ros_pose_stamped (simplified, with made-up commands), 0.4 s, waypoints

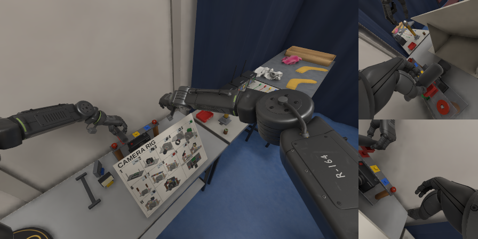R 662 124 1104, 36 0 -93, 55 81 21, 40, tips 13 13 105, 20 66 105, 5 66 106, -8 34 56, -18 33 50. L 567 349 1010, -1 -2 -100, -64 76 -1, 19, tips 12 -22 104, 19 -57 105, 6 -50 105, -8 -36 47, -18 -35 42. Base. Camera 138 11 1554, 71 8 -70, 11 -99 0
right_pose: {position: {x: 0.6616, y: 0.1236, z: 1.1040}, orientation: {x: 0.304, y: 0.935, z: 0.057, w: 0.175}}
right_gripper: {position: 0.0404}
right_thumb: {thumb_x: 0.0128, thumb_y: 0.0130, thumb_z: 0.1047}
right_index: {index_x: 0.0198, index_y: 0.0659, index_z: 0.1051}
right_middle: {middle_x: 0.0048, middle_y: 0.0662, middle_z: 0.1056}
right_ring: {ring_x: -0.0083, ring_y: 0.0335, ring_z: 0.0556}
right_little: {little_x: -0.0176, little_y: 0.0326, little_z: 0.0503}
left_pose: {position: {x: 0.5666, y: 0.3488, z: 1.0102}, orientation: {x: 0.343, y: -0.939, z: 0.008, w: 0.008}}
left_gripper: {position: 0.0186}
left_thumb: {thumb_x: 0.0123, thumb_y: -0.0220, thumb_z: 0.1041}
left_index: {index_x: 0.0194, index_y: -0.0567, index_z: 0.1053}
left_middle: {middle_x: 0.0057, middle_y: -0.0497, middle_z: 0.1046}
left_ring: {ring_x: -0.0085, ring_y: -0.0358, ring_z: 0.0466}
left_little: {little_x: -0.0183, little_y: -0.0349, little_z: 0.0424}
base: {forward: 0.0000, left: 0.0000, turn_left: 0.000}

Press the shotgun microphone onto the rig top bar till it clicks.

right_pose: {position: {x: 0.6610, y: 0.1238, z: 1.1042}, orientation: {x: 0.304, y: 0.935, z: 0.057, w: 0.175}}
right_thumb: {thumb_x: 0.0128, thumb_y: 0.0133, thumb_z: 0.1046}
right_index: {index_x: 0.0206, index_y: 0.0660, index_z: 0.1051}
right_middle: {middle_x: 0.0048, middle_y: 0.0661, middle_z: 0.1056}
right_ring: {ring_x: -0.0083, ring_y: 0.0335, ring_z: 0.0555}
right_little: {little_x: -0.0174, little_y: 0.0326, little_z: 0.0504}
left_pose: {position: {x: 0.5723, y: 0.3485, z: 0.9958}, orientation: {x: 0.350, y: -0.937, z: 0.005, w: 0.005}}
left_gripper: {position: 0.0037}
left_thumb: {thumb_x: 0.0153, thumb_y: -0.0390, thumb_z: 0.0992}
left_index: {index_x: 0.0184, index_y: -0.0457, index_z: 0.1023}
left_middle: {middle_x: 0.0047, middle_y: -0.0432, middle_z: 0.1021}
left_ring: {ring_x: -0.0089, ring_y: -0.0352, ring_z: 0.0472}
left_little: {little_x: -0.0178, little_y: -0.0341, little_z: 0.0431}
